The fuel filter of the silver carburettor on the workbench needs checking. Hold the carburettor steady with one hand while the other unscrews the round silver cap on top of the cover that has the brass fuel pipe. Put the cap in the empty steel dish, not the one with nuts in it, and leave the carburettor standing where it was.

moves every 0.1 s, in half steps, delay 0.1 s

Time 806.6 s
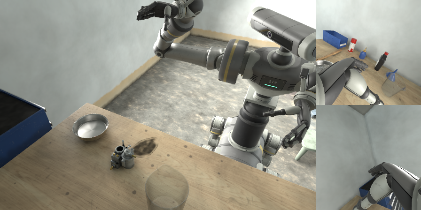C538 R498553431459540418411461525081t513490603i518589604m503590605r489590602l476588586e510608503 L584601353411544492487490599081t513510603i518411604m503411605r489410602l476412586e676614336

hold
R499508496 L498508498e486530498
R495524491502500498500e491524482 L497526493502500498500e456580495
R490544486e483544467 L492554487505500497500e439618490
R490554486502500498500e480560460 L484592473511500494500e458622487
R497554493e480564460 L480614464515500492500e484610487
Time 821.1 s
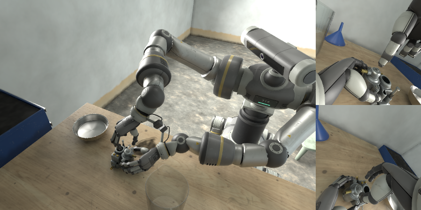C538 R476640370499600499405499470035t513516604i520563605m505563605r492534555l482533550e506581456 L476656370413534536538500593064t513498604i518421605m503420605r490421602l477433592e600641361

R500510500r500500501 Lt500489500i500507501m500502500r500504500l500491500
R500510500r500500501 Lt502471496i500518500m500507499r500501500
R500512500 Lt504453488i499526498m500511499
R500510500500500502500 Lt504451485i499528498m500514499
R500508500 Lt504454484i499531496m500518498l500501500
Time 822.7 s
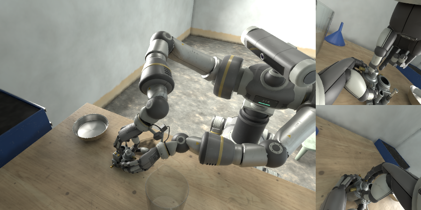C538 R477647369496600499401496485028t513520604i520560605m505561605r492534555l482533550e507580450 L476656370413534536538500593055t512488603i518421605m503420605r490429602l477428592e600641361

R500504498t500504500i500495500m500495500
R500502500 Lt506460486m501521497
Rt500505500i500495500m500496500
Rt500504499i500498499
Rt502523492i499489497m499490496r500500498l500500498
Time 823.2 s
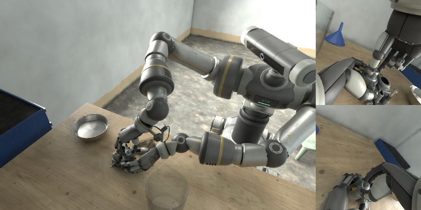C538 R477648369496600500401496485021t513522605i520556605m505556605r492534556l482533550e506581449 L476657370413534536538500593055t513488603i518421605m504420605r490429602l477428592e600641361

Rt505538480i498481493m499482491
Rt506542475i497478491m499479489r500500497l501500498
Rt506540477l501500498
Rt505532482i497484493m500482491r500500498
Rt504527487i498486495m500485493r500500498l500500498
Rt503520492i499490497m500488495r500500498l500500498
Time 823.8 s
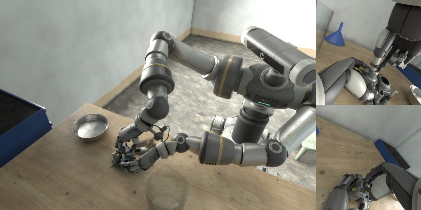C538 R477647369496600499401496485010t512530602i519552604m506555605r492534552l483533547e507580449 L475657370413534536538500593055t513488603i518421605m504420605r490429602l477428592e599641362

Rt502513495i499494498m499492496r500500498
R498508500500490500500t502507498i500496499m500494498r500500498l500501498
R498508500500476500500t502504499i500498499m500496498r500500498
R498508502500466500500t501501500i500499500m500498499r500501498l500501498
R498508500502458500500t499500500i499500500m500499499
R498508500502450500500t498501500i500499500
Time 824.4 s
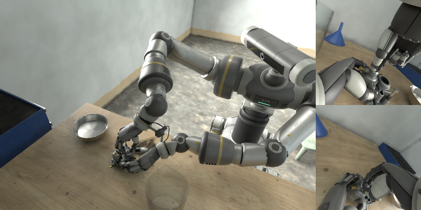C538 R477647369497600498404497471012t514529603i520553605m505554605r492534549l482534544e505582454 L475657370413534535538501593055t513488603i518421605m504420605r490429602l477428592e599641362

R498508500500442500500r500501500l500500501
R498508502500436500500t499504499m500497499r500501501
R497508504500430500500t499505499i500498500l500500502
R498508502500428500500t499506498i499498499m500497499
R496508501500434500500t498507498i499498499m500496498
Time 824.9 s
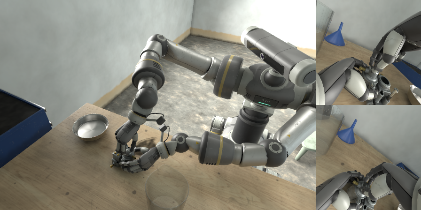C538 R477647369498600497433497425012t516529603i520552605m505554605r492535549l482534545e503590465 L475657371413534536538500593055t513488603i518421605m504420605r490429602l477428592e599641362

R496506501500458502500t497508498i499498499m500495498
R496506501t496509497l500500499
Rt496510497i500497499m500495498
Rt496511496m500494498r500500499
hold
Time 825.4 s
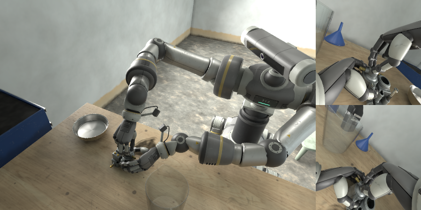C538 R477647369499600496460496408010t519530603i519550604m505554604r492535549l482534545e501594469 L475657370413534536538501593055t513488603i518421605m504420605r490429602l477428592e599641362

Rt495505498i500501500m500497499r500500501l501500501
R496504501t494495500i500507501m500503500r500499504l500500502
Rt494488502i501512502m500507501r500499503l500499503
R496502501502504500500t494487502m500508501
R498502500502530500500t495488501r500500502
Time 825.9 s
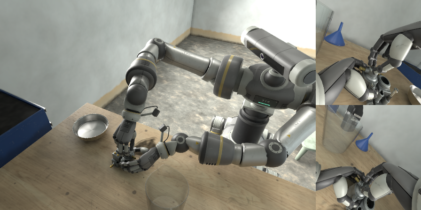C538 R477647369499600496460496408017t516526603i519555605m505556604r492534552l482534546e501594469 L475657370413534536538500593055t513488603i518421605m504420605r490429602l477428592e599641362

R500498498500558500500t498495500l500500501e508470479
R502498498500576500500t500499500r500500503l501499503
R500502500500586500500
R500504498500590500500l500500501
R500504498498590500500l500500501
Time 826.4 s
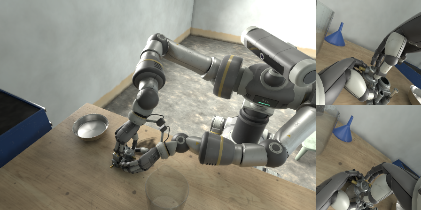C538 R476647369498600499419497442033t512516605i520561605m505562605r492534555l482532550e504586461 L476657370413534535538500593055t513488603i518421605m504420605r490429602l477428592e600641361

R502504498498568502500
R502504500500532502500
R500504500
hold
hold
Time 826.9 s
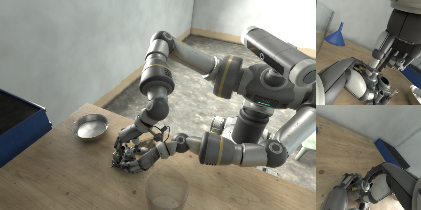C538 R477648369496600499401496486033t513516605i520561605m505562605r492534555l482532551e507580449 L476656370413534535538500593055t512488603i518421605m504420605r490429602l477428592e600641361

hold
Rt500501500i500499500
Rt500504500i500496500m500496500 Lt507460487m500521497
Rt500505500i500494500m500495500
Rt500505500i500494500m500495500
Rt500505500i500495500m500495500
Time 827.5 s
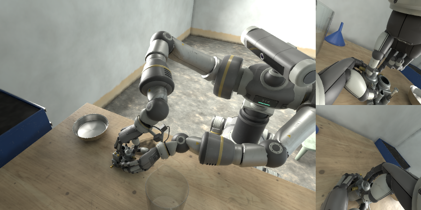C538 R477648369496600500401496485025t513520605i520557606m505558605r492534555l482532551e507580449 L476657370413534535538500593055t513488603i518421605m503420605r490429602l477428592e600641361

Rt500502500i500499500m500498500
Rt501512497i499493498m500495498r500500499l500501499
Rt502522492i498488496m500491496r500500497l501500498
Rt502523491i498487495m500490495
Rt502523491i498486495m500489495l501500498
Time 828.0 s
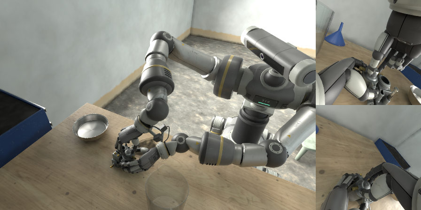C538 R477648369496600500401496485018t513524604i520555605m505555605r492534553l482533549e507580449 L476657370413534535538500593055t514488603i518421605m503420605r490430602l477428592e600641361

Rt502522492r500500498l501500498
Rr500500498
Ri497487496r499500498l500500498
R500500502500492500500t502521492i497488496m499490496r499500498l500500498
R500500502500482500500t502519493m499491497r500500498l500500498
R500498502500472500500i498489496r500501498l500500498
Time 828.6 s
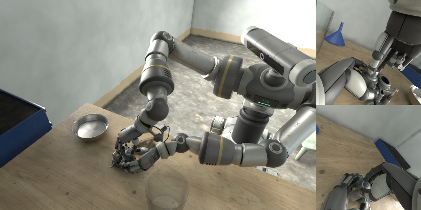C538 R477648369496600499401496483017t513524604i520554605m505555604r492534550l483533546e507580449 L476657370413534535538500593055t514488603i518421605m503420605r490430602l477428592e600641361

R500500500500462500500t501518494i499489497r500501498 Lt504460487m500520497
R500500500500452500500m501493497l500501499
R500500500500446500500t498518494l500501499
R500498500500440500500
R502498498500434500500t493517494i498488496m500495498r500501499l500501499 L500500500500502500500
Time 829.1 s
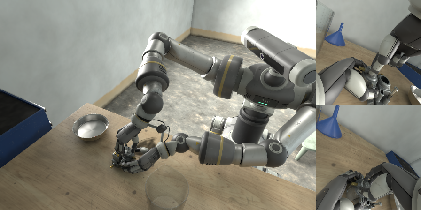C538 R476648369497600498415496448017t518525604i520555606m505553604r492535548l482534544e504585459 L476656370413534535537500593054t514488603i518421605m503420605r490430602l477428592e600641361

R500498500500430500500t492516495
R500498500500428500500t491514495i499490497
R498498502500446500500t491514495i499493498m501492497
R495500503500476500500i499495499m501491497l500501500
hold
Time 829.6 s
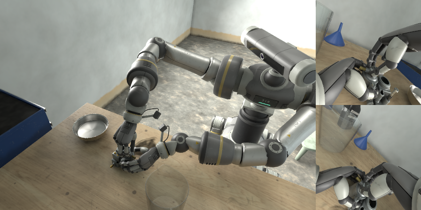C538 R477648369499600497458496409014t517526604i520550604m504555605r492536547l482535543e502593468 L475656371413534536538501592055t513488603i518421605m503420605r490430602l477428592e599640362

Rt490512496i500498499m500492497
Rt493509497m500493497
Rt496505499i500499500m500497499
R496500501t501500500i499500500m499500500 L505502497
Rt500499500i499501500m500501500
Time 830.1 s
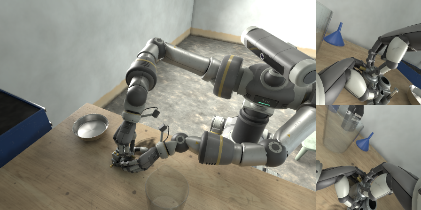C538 R477648369499600496460496408014t517526604i520550604m506555605r492536547l481535543e501594468 L475656371413534536538501592055t513488603i518421605m503420605r490430602l477428592e599640362

hold
Rt498500500i500501500m500501500
Rt498500500i500501500m500502500
Rt497496500i500505500m500505500r500500501l500499501
Rt494494499i500509500r500500503l500500502 L500500498
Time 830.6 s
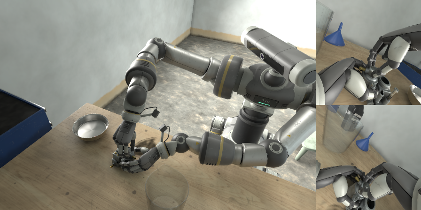C538 R477648369499600496460496408019t519523605i520553605m506557605r492536547l481535543e501594468 L476657370413534536538501592055t513488603i518421605m503420605r490430602l477428592e600641361

Rt493494499i500509500r500499503l500499503
Rt495496500i500505500r500498505l501498505
Rt498499500i500501500r500499503
Rr500500503l500500502
R500498500r500500502l500500501
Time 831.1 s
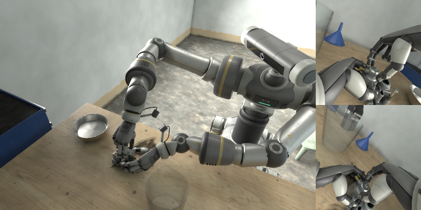C538 R476648369499600497460496408033t512516604i520562605m506561605r492534552l482533548e501594468 L476657370413534536538501592055t513488603i518421605m503420605r490430602l477428592e600641361

R500494500l500500501
R500490500r500500502
R500488500
R500490500r500500501l501500501
hold
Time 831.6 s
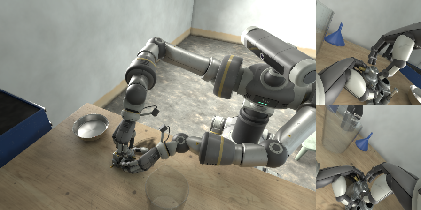C538 R476646369499600497460497408032t512517604i519562605m506561605r492534555l482533549e502593469 L476657370413534536538501592055t513488603i518421605m503420605r490430602l477428592e600641361

hold
Rt500499500i500501500
Rt500503500i500497500m500496500
Rt500504500i500496500m500495500
Rm500495500
Rt500503500i500496500
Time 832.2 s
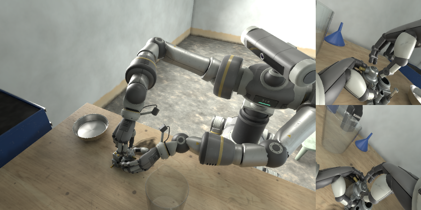C538 R476645369499600497460497408028t512519604i519560605m506558605r492534555l483533550e502593469 L476657370413534536538501592055t513488603i518421605m503420605r490430602l477428592e600641361

Rt500503500
Rt500499500i500501500
Rt501511498i500496499m499493498r500500499l500500499
Rt500500501i500499500m500499500r500499500l499500500
Rt500503500m500498500
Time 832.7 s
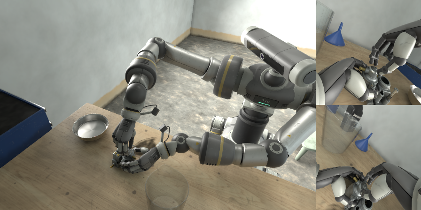C538 R476645369499600497460497408016t513525603i519555605m505553604r492534555l482533550e502593469 L476657370413534536538501592055t513488603i518421605m503420605r490430602l477428592e600641361

Rt501513496i499493499m500495498r500500499l500500499
R500504500t500499500i500500501m500502500r500500501l501500500
R502508500
R502512500t499491503i501504501r500500501
R500516500i501500500m500502501
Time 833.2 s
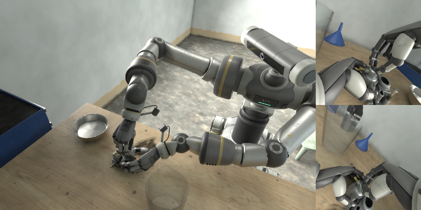C538 R477646369499600497460496408015t513526604i519554606m505554605r492533556l482533550e502593469 L476657370413534536538501592055t513488603i518421605m503420605r490430602l477428592e600641361

R500516500t501506499i500495499m500497500
R500514500t501510497m500497499r500500499l500500499 Lt504460487i498533495m501520496
R500510500t501512497i499494499m500495499r500500498
R500510500t502513496i499494498m500494498l500500498
R498512500t502514496i499493498r500500498
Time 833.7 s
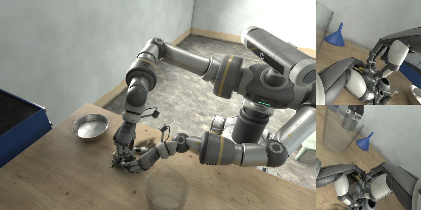C538 R477649369499600496460496408018t512523605i520554606m505555605r492534554l482533549e501594468 L476656370413534536538501592055t512488603i517421605m503420605r489430602l477428592e600641361

R498514500t502515496i499493498m500493498r500500498l500500498
R498512500502494500500t502516495i499493498 Lt505460487m501520497r500507499
R498512500502484500500t502518495i498492498m499493498r500501498l500501499
R498514500500474498500t502519494m499492497 Lr500505499
R498514500500466498500t502520494i498491498l500501499 Lr500502500
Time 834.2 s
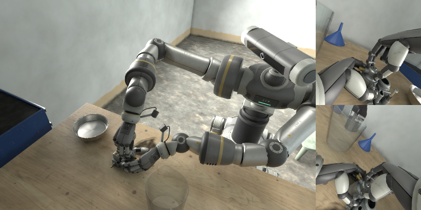C538 R477649369499600497467496406017t513523604i520553605m505554605r492534552l482534547e501595468 L476656370413534536538501592055t512488603i517421605m504420605r489431602l477428592e600641361

R498514500502458500500t501521493i499491497m500492497
R498516500502450500500t500522492i499490496r499501499
R498516500500444500500 Lr500504500
R500516500500438498500t496524491i498488496m500492497l500500499
R502516500502436498500t493524491i498486496r500500499
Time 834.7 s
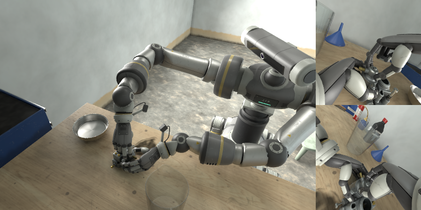C538 R476649369500600496510496401016t520524604i520554605m504552604r491535551l482534546e499600467 L476656370413534535538501593054t513488603i517421605m504420605r489431602l477428592e600641361

R502514500502434500500t491525490i498485495 Lr501502500
R504514501502448500500t490527490i499483495
Rt488527489i500482494m501494498
R504514501t486528488i500481494
Rt485528487i500482494m501494497r500501499
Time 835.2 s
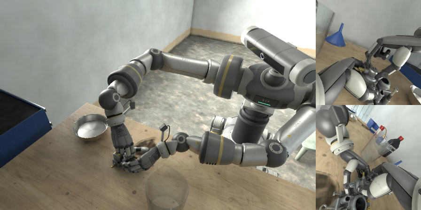C538 R476649369501600496546496411015t524525604i517556606m505550604r492535550l482534545e498602458 L476656371413534535537501593054t513488603i516422605m503421604r490431602l477428592e600641361

Rt484529486i500481493m500493497l500500499
R506510501t483529486r500501498
R504504503t486527488i501482494m500494498
R504502503t493513496i500491498m500497499
Rt501500500i500499500m500500499r500500501l500500501
R506502501t500499500i499500500
Rm500501500
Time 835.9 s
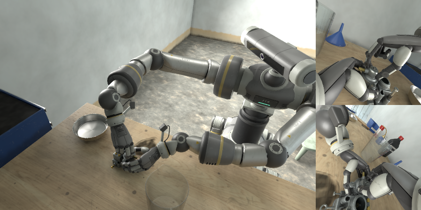C538 R476649369501600497546496411016t524525604i517557606m504550604r492536548l481534544e498602458 L476656371413534535537501593054t513488603i516422605m503421604r490431602l477428592e600641361

Rt499500500i501501500m500502500
Rt499499500i501502500m500502500
Rt498495500i501506500m501507501r500499501
Rt492493500i502508499m501511501r500500502l500500501
Rt491494500i504507499m501510501l500500502
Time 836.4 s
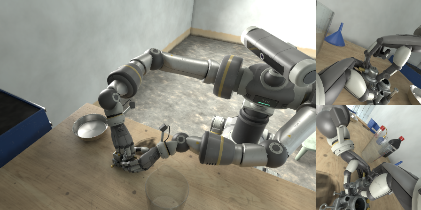C538 R476649369501600497547497412024t523521604i516560606m504555604r492535550l481534545e498602458 L476656371413534535538501593054t513489603i516422605m503421604r490431602l477428592e600641361

Rt492497500i504505499m501505501r500500502l501499504
R500502500500498500500t495500500i504501500r500498504l501498503
Ri504500500l501499502
R502496500i503499500r500499503l500500501
R502488500t499500500i502498500l500500501
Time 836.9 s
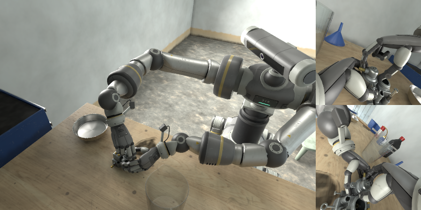C538 R476649369501600497547497412034t513517604i521566605m506562605r492534554l482533549e498602458 L476656371413534536538501592054t512489603i516422605m504421604r490431602l477428592e600641361

R502484500500508500500i501497500
R502482498500524500500
R500488500500546500500i499497500 Lt504459487i501532496r499502499
R500496500500568500500i498498500
R500498500500578500500
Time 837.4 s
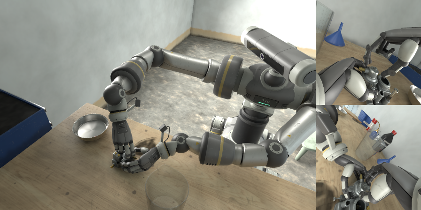C538 R476646369501600497524497403033t513517604i521562605m506562605r492534555l482533550e499600462 L476656370413534536538501592054t512488603i518422605m504421604r489431602l477428592e600641361

R502498500498576500500
R502498500498574500500
R500500500500574500500
R500500498500574500500
R500500498500576500500
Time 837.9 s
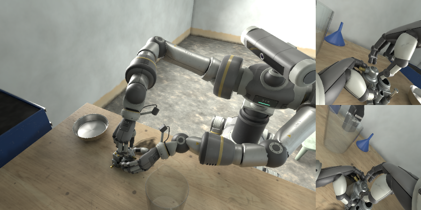C538 R477646369498600497456497410032t513517604i520561605m506562605r492534555l482533550e502592468 L476657370413534536538500592054t513488603i518422605m504421605r489431601l477428592e600641361

R500500500500582500500
R500500500498588500500
R500500500498594500500
R500500498498590500500
R500500498500556500500
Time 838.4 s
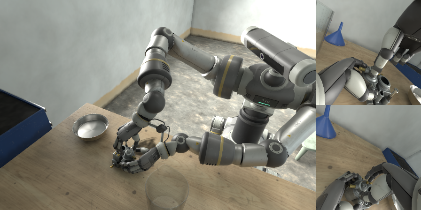C538 R477646370497600499405497469032t513517604i520561605m506562605r492534555l482533550e508578455 L476657370413534536538500592054t513488603i518422605m504421605r489431601l477428592e600641361

R500500500500520500500
hold
hold
R502506498t500501500m500498500
R502512498t500504499i500499500
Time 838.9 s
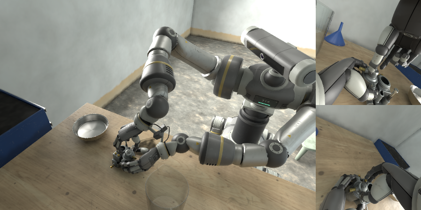C538 R477646369496600499401496485032t513517604i520561605m506562605r492534555l482533550e510575448 L476657370413534536538500592054t513488603i519422605m504421605r489431601l477428592e600641361

R500512498t501513497i499494499m499494498r500500499l500500499
R500508500t499500500i500501500m500499500r500500501l501500500
Rt500507499i500497500m500496499r500500499l501500499
Rt499495501i500501501m500500501r500500501l500500501 Lt505459487m499520497r501503500
Rt500496501i500497501m500497501
Ri500496501m500496501
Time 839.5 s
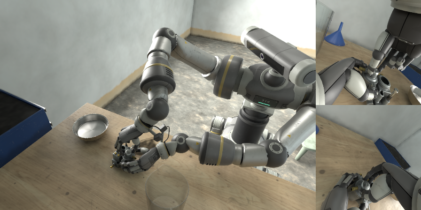C538 R477648369497600499401497485023t513523604i520559605m505557604r492534555l482533549e509576447 L476657370413534536538500592054t513488603i519422605m504421605r489431601l477428592e600641361

Ri500495500m500495500
Rt500501500i500498499m500499499
Rt502521495i499491497m500491496r500500498l501500499
Rt504538483i498482493m499482491l501500498
Rt507545471i497476488m499476486r500500497
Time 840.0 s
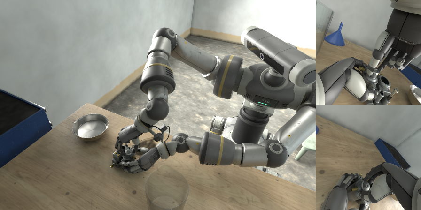C538 R477648369497600499401496485020t513522604i520555605m505555605r492534555l482533550e509576447 L476657370413534536538500592054t513488603i519422605m503421605r490431601l477428592e600641361

Rt506543473l501500498
Rt507538476i496479491m499476487r500500498l501500498
Rt507538475i497479490m500476486r500500498
Rt507535479i497480492m500477488r500500498l500500498
Rt504529483i496485493m499480489r500500498l500500498
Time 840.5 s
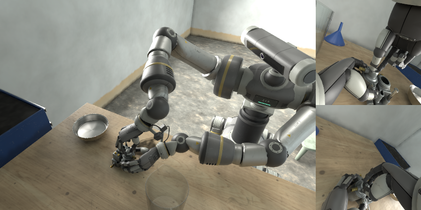C538 R477647369496600499401496485010t513530602i521550604m505554606r492534552l483533547e509576448 L476657370413534536538501592054t513488603i518422605m503421605r490431601l477428592e600641362

Rt503522489i496489495m499484492r500500498
R500510498500498500500t502515494i496494497m499488494r500500498l500500498
R500510500502488500500t501508498i497497499m500491496r500500498
R498510500502476498500t501504499i498498499m500493497r500501498l500501498
R498512500500466498500t501503499i499498499m500494497
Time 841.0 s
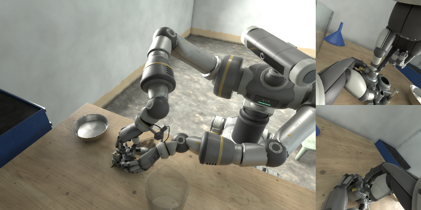C538 R477647369496600499402496482010t512529602i520550604m505554606r492534549l482533544e509576448 L476657370413534536538501592054t513488603i519422605m503421605r490431602l477428592e600641362

R500512502500460500500t501507498i499497499m500493497
R500512502502450500500t502514495i499494498m500490496r499501499l500501500
R500512502502442500500t502524489i498489495m500485493
R498512502500436500500t503532483i498484493m500481490l500501500
R498512502500432500500r500501500
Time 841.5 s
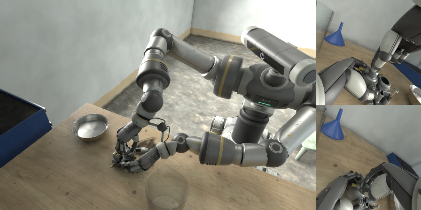C538 R477647369497600498417496445011t516528603i519550604m504553605r491535547l482534543e506581459 L476657370413534536538501592054t513488603i519422605m503421605r490431601l477428592e600641361

R498512502502428500500m501483491
R496512501500434500500t501527486i497490496m505486493
R496510501500458500500t498521490i496493497m505489495r500501499
Rt495514494i497495498m505492496
Rt493509497i497497499m502494498
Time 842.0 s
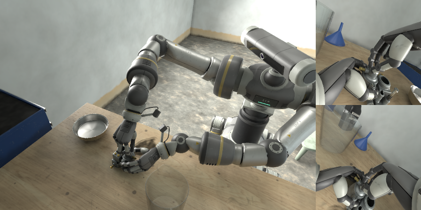C538 R477647369498600496459496409006t522531602i522548604m502551604r492536547l482535543e503591468 L476657370413534535538501593054t513488603i519422605m503421605r490431602l477428592e600641361

Rt493505498i498498499m502496498
Rt492502500i498499500m502497499
R500506500
R500500498t494503500m501498499
Rt498501500i500499500m500499500
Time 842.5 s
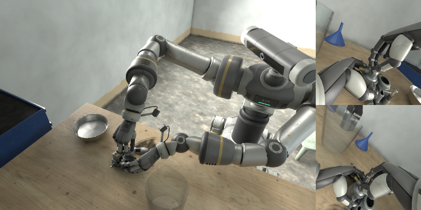C538 R477647369499600497459496409008t522530602i520551604m503551604r492536547l482535543e502591468 L476657370413534535538501593054t513488603i518422605m503421605r490431602l477428592e600641361

R502500498500498500500t500500499m500501500
Rt500499500i500500499
Ri500501500m500502500
Rt499498500i500501500 Li498532495m501520497
R500500500t499496500i500503500m500505500
Rt499494500i500505500m499507500
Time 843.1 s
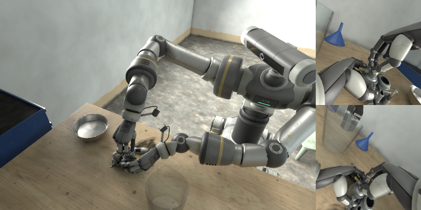C538 R477647369499600497460497408009t523530602i521552604m503551604r492536547l482535543e502591468 L476656370413534536538501592054t513488603i518422605m503421605r490431602l477428592e600641361

R500500500t499494500i500505500m499508500
Rt500497500i500504500m499508501
Rt500500501i500501500m499508501
Rt500501500i500499500m499508502
R498496498i500498500
Rm499508503
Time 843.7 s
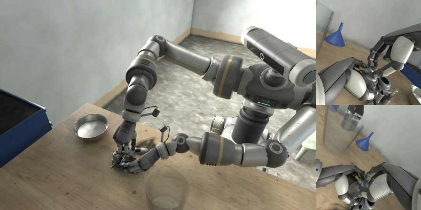C538 R477647369499600498460497408019t522524602i521557605m502554603r492536547l482535543e502591468 L476656370413534536538501592054t513488603i517421605m503421605r490431602l477428592e600640361

Ri500498500m499509503
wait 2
R498498498t496495502i500503500m501515503r500498503l500499501
R498500498t494493502i499505500m501517503r500499503l500498505
Rt493493502i499506501m503519503r500498506l500499503
Rt495496501i499505501m504519503r500500504
Rt496498500i500501500m503507501r500500502l501500501
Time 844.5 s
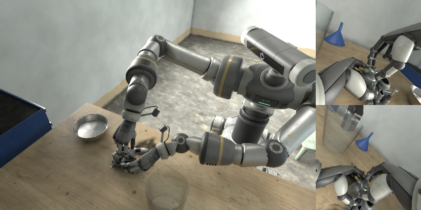C538 R477647369499600497460497408034t516518604i520562605m504568606r492534551l482533546e502591468 L476656370413534536538501592054t513488603i517421605m503420605r490431602l477428592e600640361

Rm501493499r500500502l500500501
Rm499490499
Rm499492499l500500501
Rr500500502l500500501
hold
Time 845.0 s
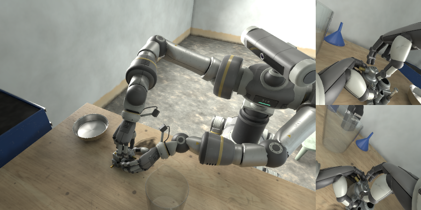C538 R477647369499600497460497408033t513517604i520562605m505563605r492534554l482533548e502591468 L476656370413534536538501592054t513488603i517421605m503420605r490431602l477428592e600641361

Ri500499500m500498500l501500502
R500502502t500501500i499500500m500499500
Rt500508499i499497500m500496499r500500499l501500500
Rt500502500i500498500m500497500r500499500l500500501
Rt500504500i500495500m500495500
Rt500502501m500496501
